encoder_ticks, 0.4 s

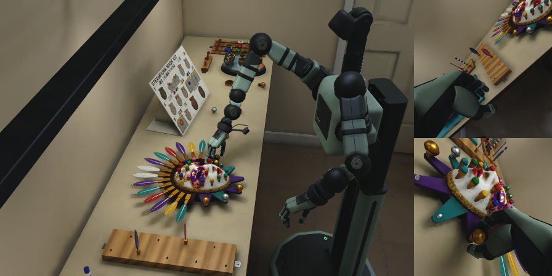R joints 127 14 14 110 -6 10 -43, 517 -116 65, 1 1 -100, 81 59 1, 37, tips 13 15 104, 20 64 105, 5 64 106, -8 34 55. L joints 159 10 -70 123 -57 -18 -49, 353 438 240, 0 1 -100, -98 18 0, 27, tips 13 -20 104, 18 -58 105, 3 -59 105, -10 -59 102. Torso joints 771. Base. Camera 708 1356 1249, -8 -80 -59, -99 11 -1
3489,2204,2207,3295,1984,2165,1555,37,13,15,104,20,64,105,5,64,106,-8,34,55,3853,2158,1251,3446,1401,1848,1493,27,13,-20,104,18,-58,105,3,-59,105,-10,-59,102,771,0,0,2048

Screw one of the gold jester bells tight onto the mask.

3430,2217,2150,3122,1783,1820,1205,37,13,14,105,20,64,105,5,64,106,-8,34,55,3853,2158,1250,3447,1401,1848,1492,26,13,-19,104,18,-59,105,3,-59,105,-10,-59,103,771,0,0,2048
